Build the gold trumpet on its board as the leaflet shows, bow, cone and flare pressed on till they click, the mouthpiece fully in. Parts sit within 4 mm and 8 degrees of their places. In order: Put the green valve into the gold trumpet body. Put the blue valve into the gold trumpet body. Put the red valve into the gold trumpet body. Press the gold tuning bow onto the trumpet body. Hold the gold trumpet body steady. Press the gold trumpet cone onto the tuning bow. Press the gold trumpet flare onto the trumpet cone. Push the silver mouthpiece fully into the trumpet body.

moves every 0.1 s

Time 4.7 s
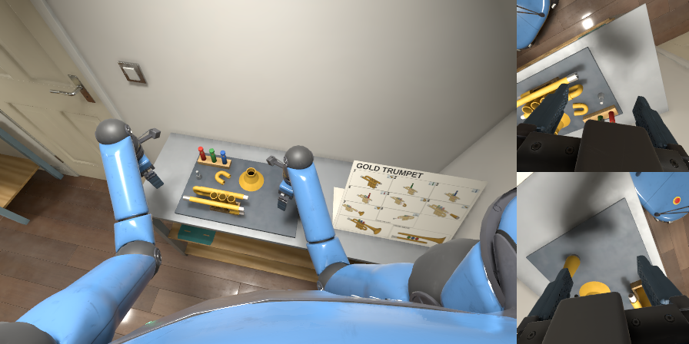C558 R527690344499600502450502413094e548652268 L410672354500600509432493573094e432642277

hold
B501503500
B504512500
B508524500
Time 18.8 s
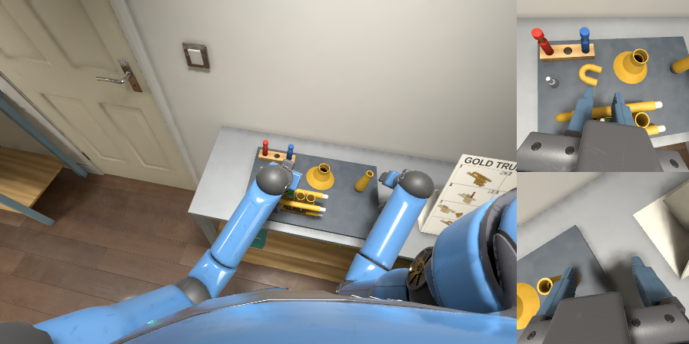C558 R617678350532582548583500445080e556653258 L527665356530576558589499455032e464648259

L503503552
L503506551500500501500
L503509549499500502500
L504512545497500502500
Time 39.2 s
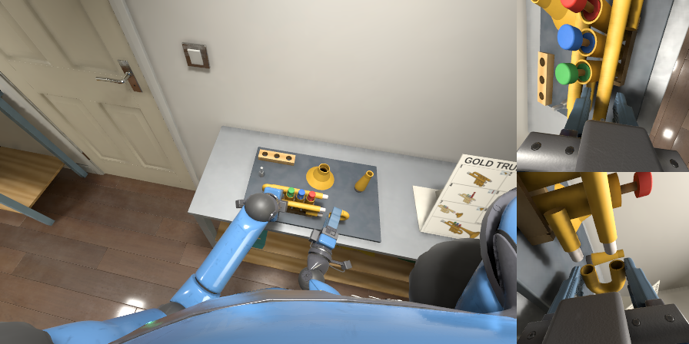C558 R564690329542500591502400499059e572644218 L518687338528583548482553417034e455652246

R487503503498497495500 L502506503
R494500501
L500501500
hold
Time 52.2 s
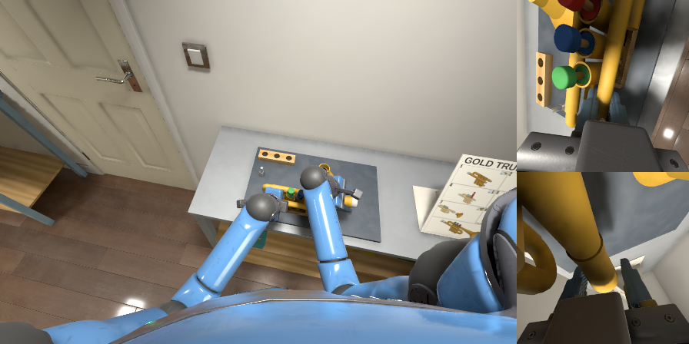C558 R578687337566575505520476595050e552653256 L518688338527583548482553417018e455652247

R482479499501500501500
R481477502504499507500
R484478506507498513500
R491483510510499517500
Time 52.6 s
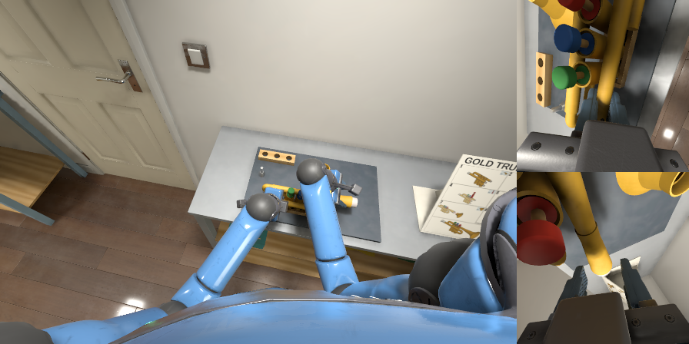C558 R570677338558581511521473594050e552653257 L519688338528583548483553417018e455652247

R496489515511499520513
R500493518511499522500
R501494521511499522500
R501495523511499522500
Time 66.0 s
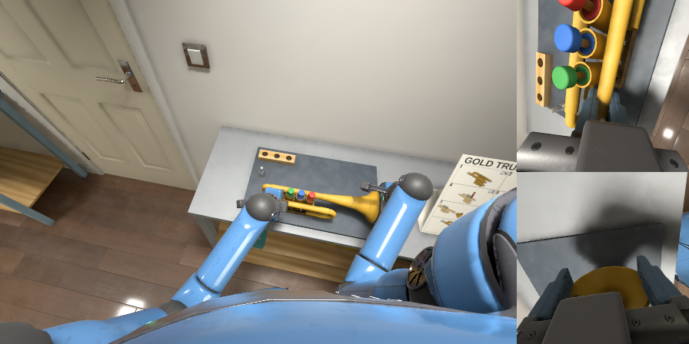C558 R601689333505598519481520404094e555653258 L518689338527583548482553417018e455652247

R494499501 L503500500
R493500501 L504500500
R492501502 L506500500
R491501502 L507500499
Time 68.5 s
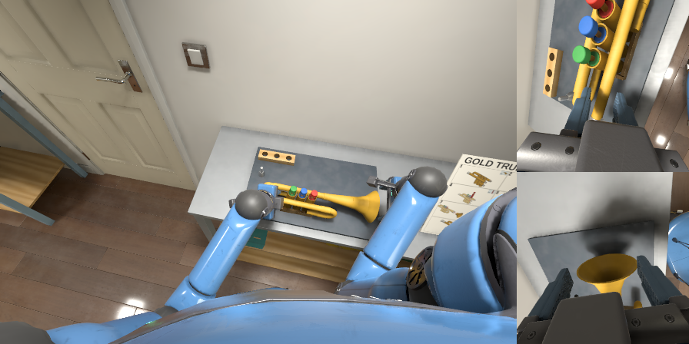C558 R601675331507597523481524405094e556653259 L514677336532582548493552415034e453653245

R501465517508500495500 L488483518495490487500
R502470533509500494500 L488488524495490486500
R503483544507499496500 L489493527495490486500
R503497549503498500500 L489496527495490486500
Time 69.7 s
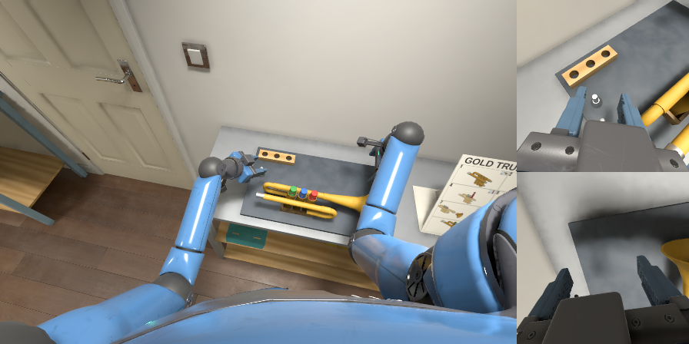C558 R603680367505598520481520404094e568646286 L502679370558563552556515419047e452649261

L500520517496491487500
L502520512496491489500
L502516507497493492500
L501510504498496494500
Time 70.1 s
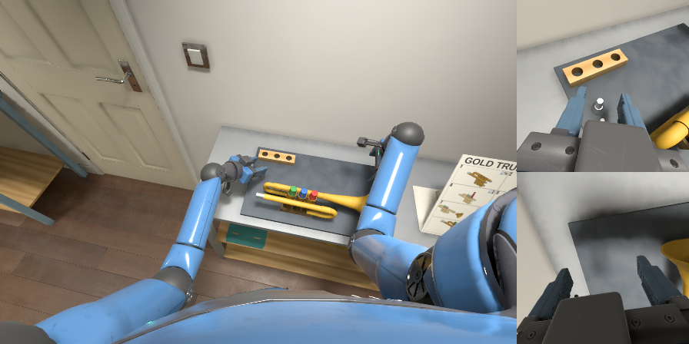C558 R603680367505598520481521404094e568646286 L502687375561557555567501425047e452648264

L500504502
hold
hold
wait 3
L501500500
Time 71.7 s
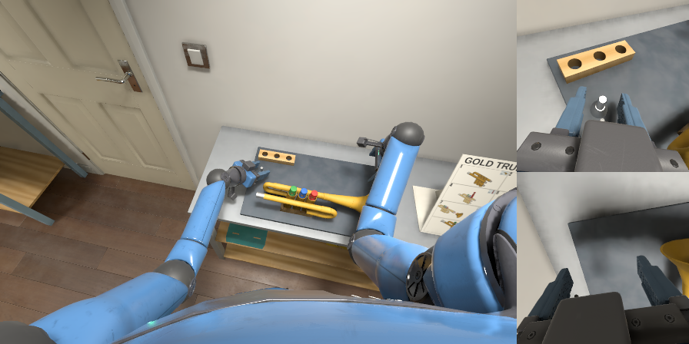C558 R603680367505598520481521404094e568646286 L505698377561556556568500426047e453647268

L502513502
L501507501
hold
L500501500
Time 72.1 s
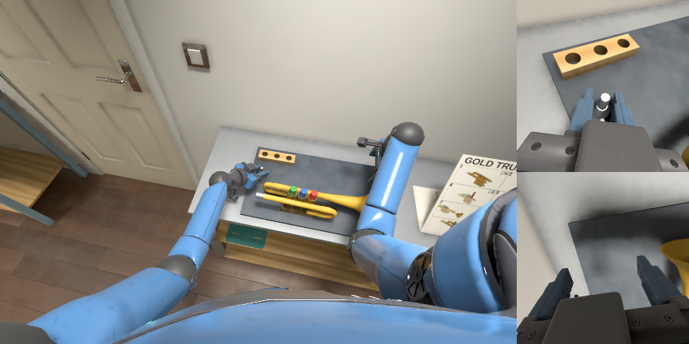C558 R603680367505598520481521404094e568646286 L506702378561556556567500426026e454646270

hold
hold
L500500500500500500494
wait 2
L500495499
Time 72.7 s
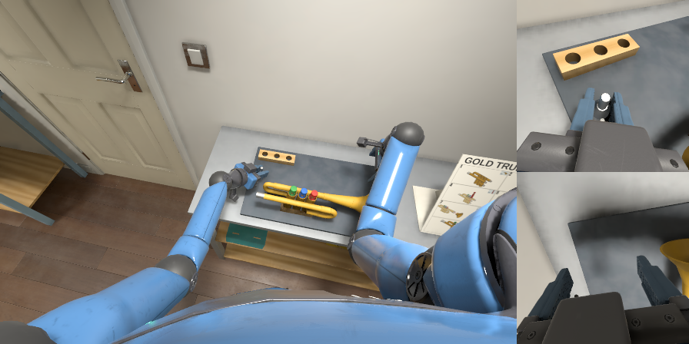C558 R603680367505598520481521404094e568646286 L506701378561556556567500426025e454646270

L500490499500500502500
L498486496500502509500
L495483493500504517500
L492485489499506522500
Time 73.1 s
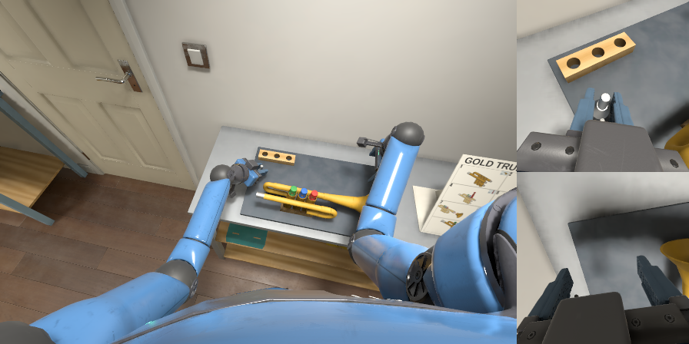C558 R603680367505598520481521404094e568646286 L504695375552566553563512423025e454647267

L490489487498506524500
L488491485499506524500
L488492484499506524500
L487492483498506525500
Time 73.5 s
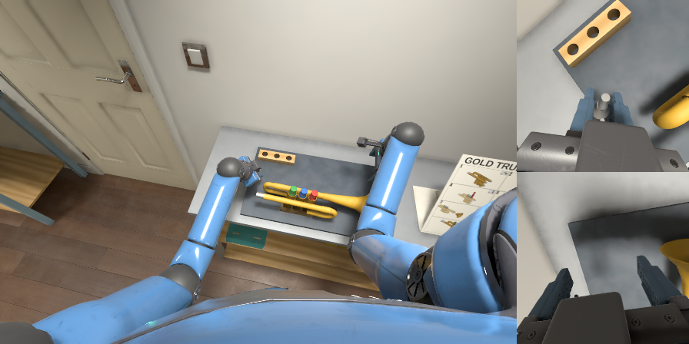C558 R603680367505598520481521404094e568646286 L499691369529583548548531418025e456648265

L487492482498506525500
L487493482499506525500
L487494482499506525500
L487495481498506525500
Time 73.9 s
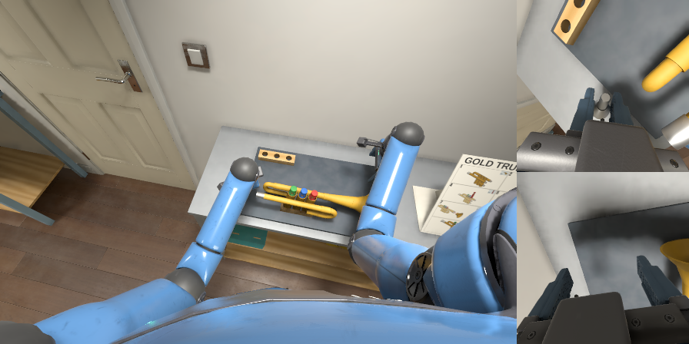C558 R603680367505598520481521404094e568646286 L493688361500589545526543414025e459648263

L487495481498506524500
L488494481498506524500
L488494482499506525500
L489494482499506525500
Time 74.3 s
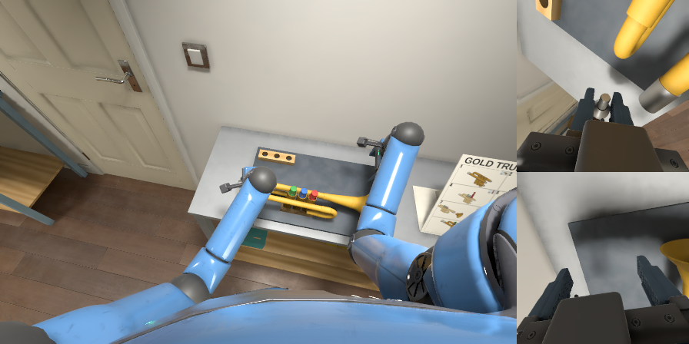C558 R603680367505598520481521404094e568646286 L487685352471585544501546411025e462648260

L491495481499506524500
L497497482499505522500
L503499484499504519500
L507500490499503512500
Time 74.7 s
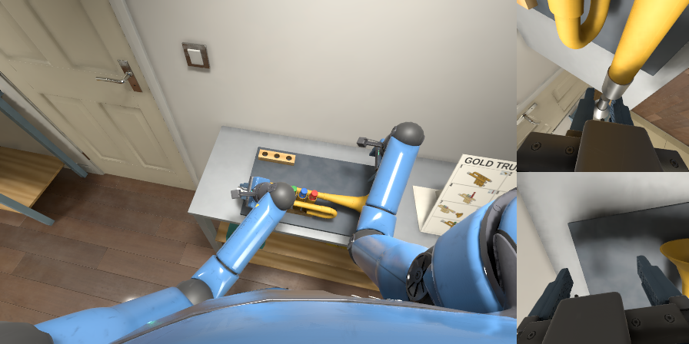C558 R603680367505598520481521404094e568646286 L487684345449573546480542411025e465648257

L507501495
L504500499
L501500500500500500500
hold
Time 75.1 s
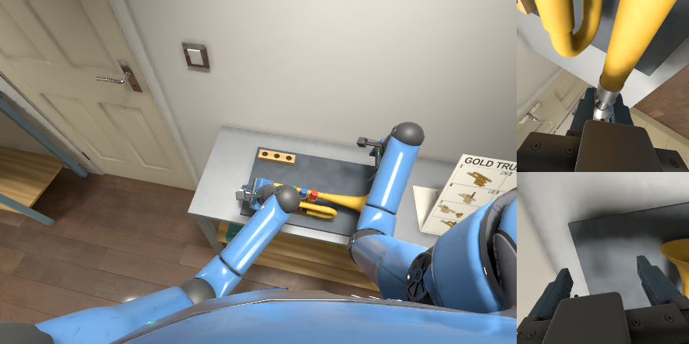C558 R603680367505598520481521404094e568646286 L488684344448572546479541411025e466648257

hold
L502500500
L504500499500499501500
L508499498
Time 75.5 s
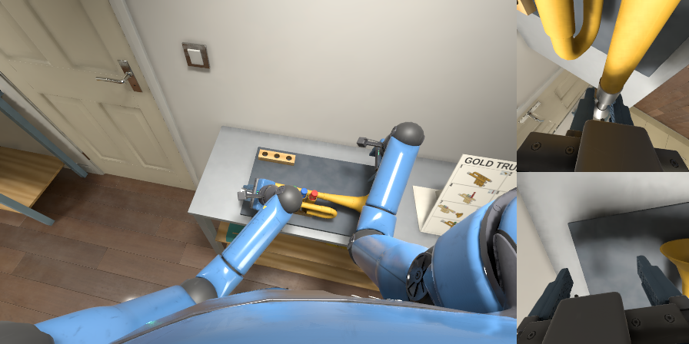C558 R603680367505598520481521404094e568646286 L490684344447572545480541411025e467648258

L511500498
L513501497
L513500497
L512500497
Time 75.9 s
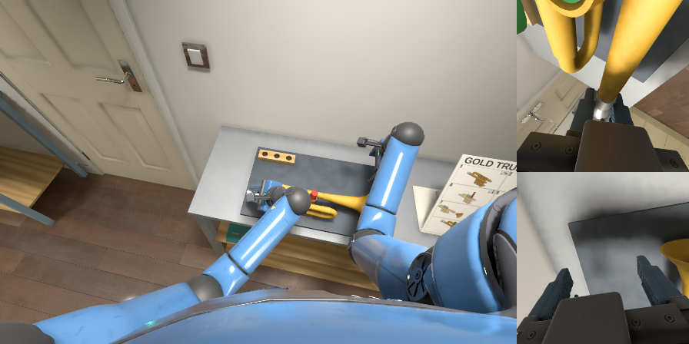C558 R603680367505598520481521404094e567646286 L495685343447572545479541411025e470647259

L509500498
L506500499
L504500499
hold
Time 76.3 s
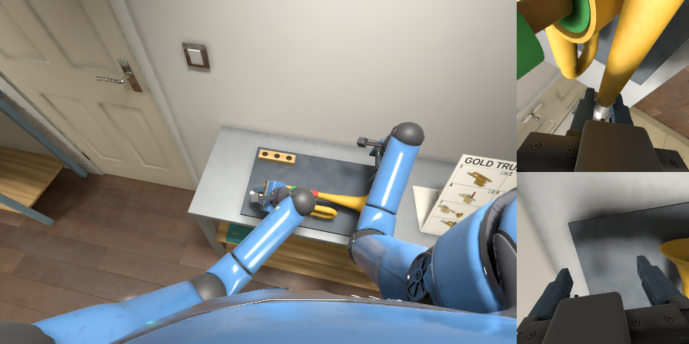C558 R603680367505598520481521404094e568646286 L497685343447572545480541411025e472646260

hold
hold
R500497499 L501500500500500500513
R500493500
R500487500 L500496498
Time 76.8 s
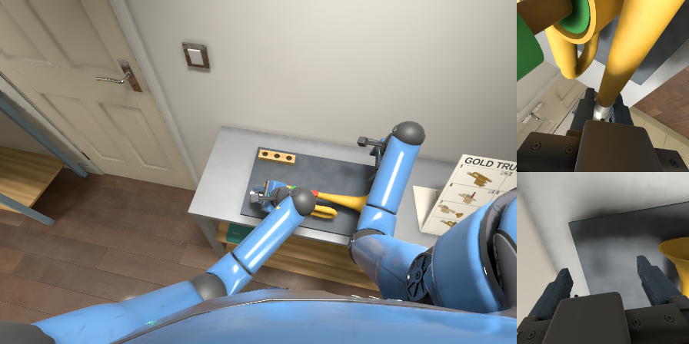C558 R603679367505598520481521404094e568646286 L497685343447572545480541411025e472646260

R500481500 L498490496
R500479500 L493482493
R500480500 L488474492
R500484500 L481469495
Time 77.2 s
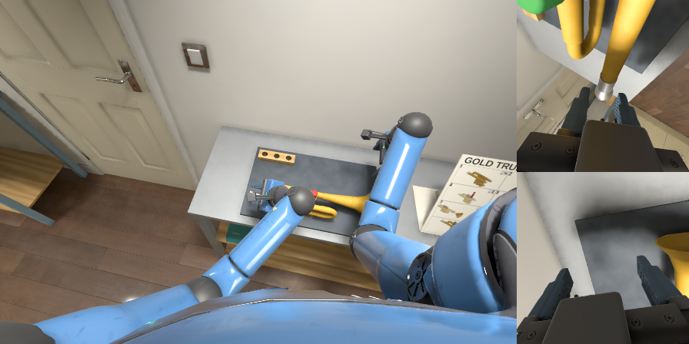C558 R603670367505598520481521404094e569644289 L495677340447572545480541411038e469647258

R500490499 L475467500
L472468504
R500499500 L473472505
L479479505
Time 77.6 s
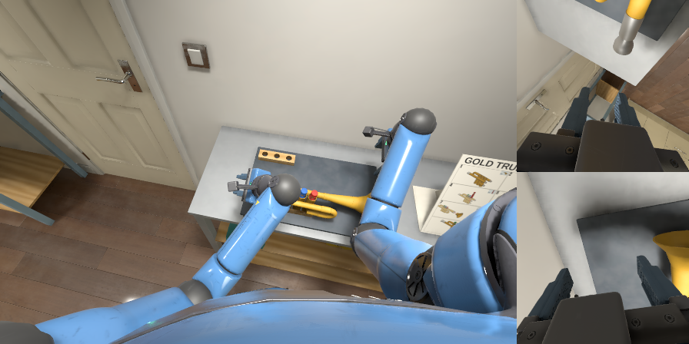C558 R603668367505598520481521404094e569644290 L483663341447572545480541411038e466648257

L487486503
R500499500 L494493501
hold
hold
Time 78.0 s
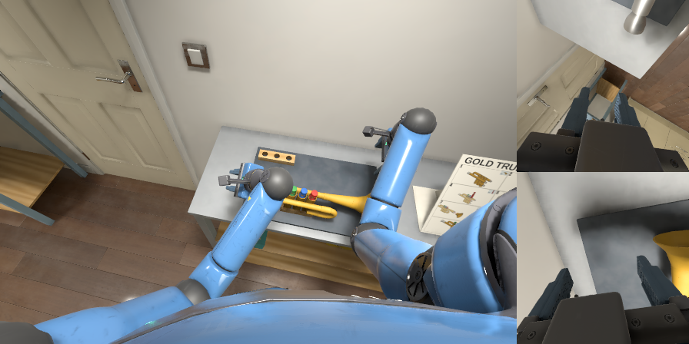C558 R603668367505598520481521404094e569644290 L480660342447572545480541411038e465648258

hold
hold
hold
R500500500
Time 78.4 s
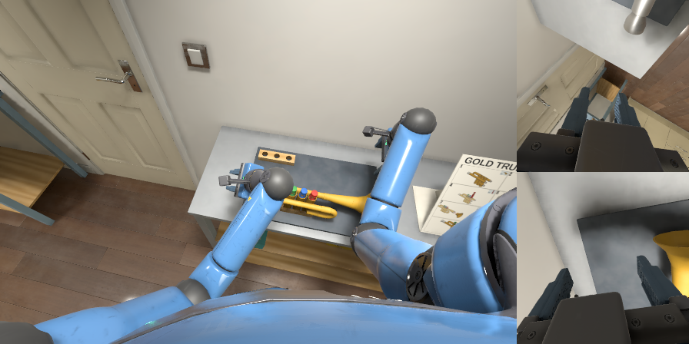C558 R603668367505598520481521404094e569644290 L480660342447572545480541411038e465648258

hold
hold
hold
hold
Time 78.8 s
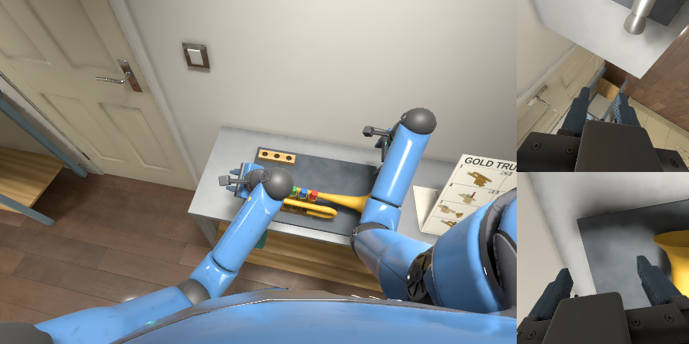C558 R603668367505598520481521404094e569644290 L480660342447572545480541411038e465648258

done
